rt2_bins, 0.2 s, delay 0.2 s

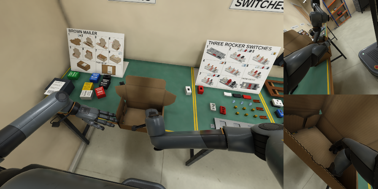R 456 29 839, 1 -3 -100, 98 19 1, 67, tips 17 5 123, 27 89 125, 6 89 125, -16 88 121. L 374 289 880, 2 -19 -98, -10 98 -19, 27, tips 58 -103 74, 33 -141 99, 6 -152 103, -22 -144 98. Base. Head 10 52. Camera 120 13 1514, 61 11 -79, 17 -98 0

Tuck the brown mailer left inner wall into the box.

0 128 128 128 128 128 128 77 128 128 128 128 128 128 128 128 128 128 128 128 129 128 128 128 128 128 181 128 128 128 128 128 128 128 128 128 128 128 127 128 128 128 128 128
